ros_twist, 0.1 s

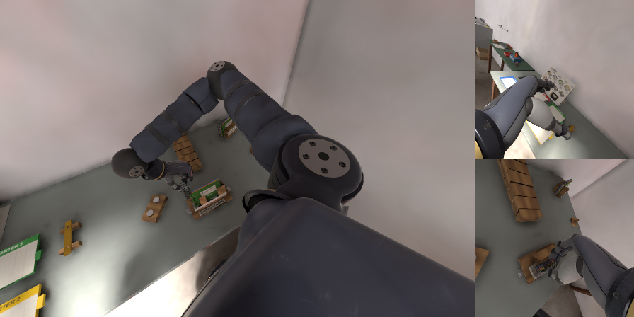R 409 -193 982, -23 11 -97, 12 -98 -14, 17, tips 15 30 124, 23 63 125, 6 62 125, -10 42 56, -22 42 51. L 360 399 1289, 66 -62 -43, -73 -66 -17, 96, tips 15 12 123, 21 -106 124, 4 -106 125, -13 -107 122, -28 -104 102. Base. Head -57 52. Camera 91 -64 1491, 34 -52 -78, -84 -54 0

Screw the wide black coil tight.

right_twist: {linear: {x: 0.005, y: -0.001, z: 0.006}, angular: {x: -0.24, y: 0.12, z: -0.95}}
right_gripper: {position: 0.003}
right_thumb: {thumb_x: 0.000, thumb_y: 0.000, thumb_z: 0.000}
right_index: {index_x: 0.000, index_y: 0.000, index_z: 0.000}
right_middle: {middle_x: 0.000, middle_y: 0.000, middle_z: 0.000}
right_ring: {ring_x: 0.000, ring_y: 0.000, ring_z: 0.000}
right_little: {little_x: 0.000, little_y: 0.000, little_z: 0.000}
left_twist: {linear: {x: 0.000, y: 0.000, z: 0.000}, angular: {x: 0.00, y: 0.00, z: 0.00}}
left_gripper: {position: 0.096}
left_thumb: {thumb_x: 0.000, thumb_y: 0.000, thumb_z: 0.000}
left_index: {index_x: 0.000, index_y: 0.000, index_z: 0.000}
left_middle: {middle_x: 0.000, middle_y: 0.000, middle_z: 0.000}
left_ring: {ring_x: 0.000, ring_y: 0.000, ring_z: 0.000}
left_little: {little_x: 0.000, little_y: 0.000, little_z: 0.000}
cmd_vel: {linear: {x: 0.000, y: 0.000}, angular: {z: 0.00}}
head: {pan: 0.00, tilt: 0.00}
